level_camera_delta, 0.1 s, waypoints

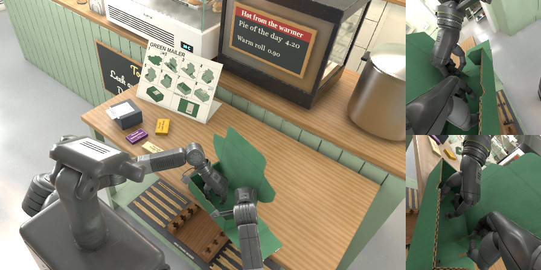R 201 1052 709, 23 95 23, -4 -22 97, 0, tips 16 35 107, 20 48 108, 7 46 62, -10 43 56, -22 42 50. L 99 1079 750, 1 100 0, -89 1 46, 22, tips 15 -20 124, 15 -72 125, 6 -44 74, -10 -40 66, -22 -39 60. Base. Camera 1896, 3 70 72, 100 -5 0

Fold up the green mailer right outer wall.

R500500507500517500501t503514489i504483485m500500500r500500500l500500500 L498512500500500501499t499498500i500499501m500500501r499500500l500500501 B501500500
